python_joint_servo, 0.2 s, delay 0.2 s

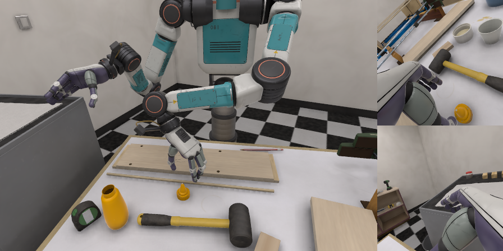R joints -2 26 11 138 -12 -75 95, 477 -387 341, 84 5 -54, 20 -96 22, 93, tips 15 -10 122, 21 103 119, 4 105 123, -13 105 119, -28 102 98. L joints 63 -5 -91 74 39 -112 146, 465 -88 111, 4 -5 -100, -38 -92 3, 66, tips 15 -7 122, 21 -88 123, 4 -88 123, -12 -89 120, -28 -87 105. Torso joints 434. Camera 933 46 555, -84 -20 -50, -20 98 -5
right.servo_j([-0.028, 0.460, 0.198, 2.402, -0.216, -1.316, 1.653])
right.gripper.move(0.093)
right.move_thumb(0.015, -0.010, 0.122)
right.move_index(0.021, 0.103, 0.119)
right.move_middle(0.004, 0.105, 0.123)
right.move_ring(-0.013, 0.105, 0.119)
right.move_little(-0.028, 0.102, 0.098)
left.servo_j([1.096, -0.086, -1.580, 1.296, 0.688, -1.962, 2.551])
left.gripper.move(0.066)
left.move_thumb(0.015, -0.007, 0.122)
left.move_index(0.021, -0.088, 0.123)
left.move_middle(0.004, -0.088, 0.123)
left.move_ring(-0.012, -0.089, 0.120)
left.move_little(-0.028, -0.087, 0.105)
torso.move(0.434)

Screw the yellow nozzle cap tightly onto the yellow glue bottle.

right.servo_j([-0.030, 0.461, 0.202, 2.401, -0.210, -1.312, 1.653])
left.servo_j([1.058, -0.197, -1.596, 1.085, 0.679, -1.939, 2.522])
left.gripper.move(0.067)
left.move_little(-0.027, -0.087, 0.105)
